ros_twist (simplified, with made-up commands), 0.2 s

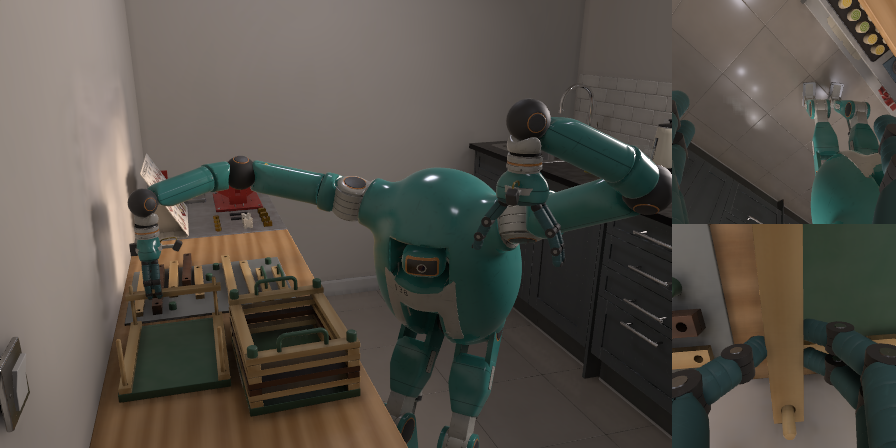R 504 -578 922, 3 5 -100, 69 72 6, 19, tips 0 -18 145, 12 18 147, -12 18 146. L 399 313 1169, 0 0 -100, 0 -100 0, 126, tips 0 75 145, 12 -74 147, -12 -74 147. Base. Camera 1425 591 1552, -80 -52 -31, -54 84 -2

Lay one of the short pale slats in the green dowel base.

right_twist: {linear: {x: 0.001, y: -0.001, z: -0.181}, angular: {x: 0.00, y: 0.00, z: 0.00}}
right_gripper: {position: 0.005}
right_thumb: {thumb_x: 0.000, thumb_y: 0.000, thumb_z: 0.000}
right_index: {index_x: 0.000, index_y: 0.000, index_z: 0.000}
right_middle: {middle_x: 0.000, middle_y: 0.000, middle_z: 0.000}
left_twist: {linear: {x: 0.000, y: 0.000, z: 0.000}, angular: {x: 0.00, y: 0.00, z: 0.00}}
left_gripper: {position: 0.126}
left_thumb: {thumb_x: 0.000, thumb_y: 0.000, thumb_z: 0.000}
left_index: {index_x: 0.000, index_y: 0.000, index_z: 0.000}
left_middle: {middle_x: 0.000, middle_y: 0.000, middle_z: 0.000}
cmd_vel: {linear: {x: 0.000, y: 0.000}, angular: {z: 0.00}}
